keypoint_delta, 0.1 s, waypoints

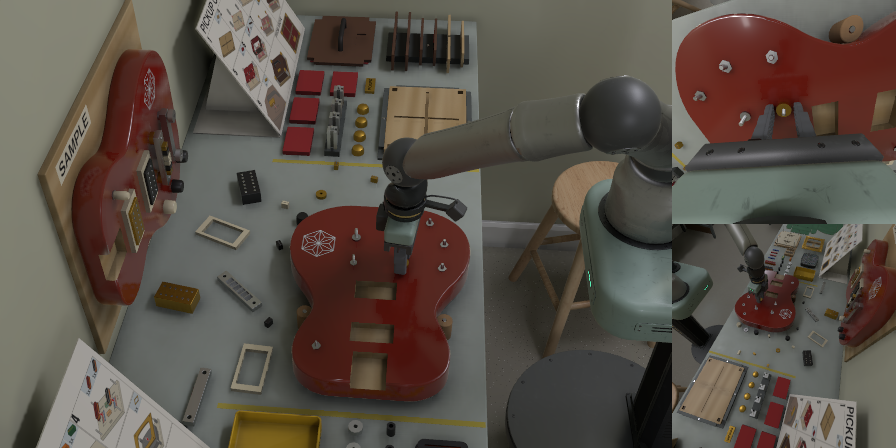R 94 1135 1052, 0 100 0, -24 0 -97, 28. Base. Camera 1207, -1 70 71, 100 2 0

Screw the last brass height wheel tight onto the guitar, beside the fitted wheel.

R500470500500500500500500500
